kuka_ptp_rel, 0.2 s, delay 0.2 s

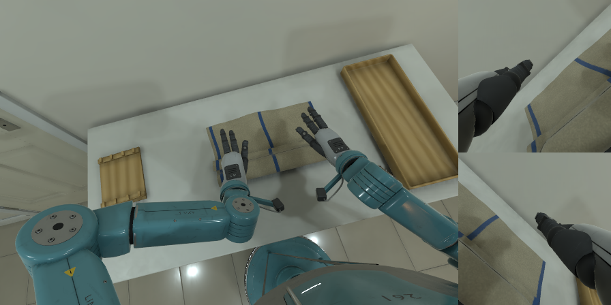R joints 10 16 -40 122 -18 -77 43, 434 -101 928, 26 0 -97, 97 1 26, 30, tips 57 103 76, 27 141 101, 4 153 102. L joints 79 36 -118 124 6 -82 112, 432 130 928, 25 0 -97, -97 0 -25, 30, tips 56 -104 75, 27 -144 97, 4 -154 102. Torso joints 388. Base. Camera 240 126 1542, 37 2 -93, -22 -97 -10

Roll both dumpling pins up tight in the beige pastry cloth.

R: PTP_REL {A1 -3.94, A2 0.23, A3 -0.82, A4 -6.63, A5 -9.54, A6 10.63, A7 8.21}
R: GRIP(28.6)
R: SET_thumb({thumb_x -0.5, thumb_y 0.8, thumb_z -1.0})
R: SET_index({index_x 0.2, index_y 1.3, index_z -2.2})
L: PTP_REL {A1 -5.54, A2 -3.13, A3 -3.80, A4 -6.86, A5 -9.70, A6 -1.10, A7 5.81}
L: GRIP(29.5)
